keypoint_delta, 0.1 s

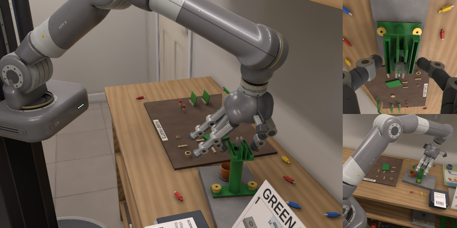R 172 488 778, -4 97 23, -100 -3 -9, 59, tips 0 -42 175, 30 115 165, 0 40 178, -30 117 164. Camera 675, 0 46 89, 100 0 0

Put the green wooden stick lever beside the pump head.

R500495499504500500495500500t500500501i500509492m500500500r500508493
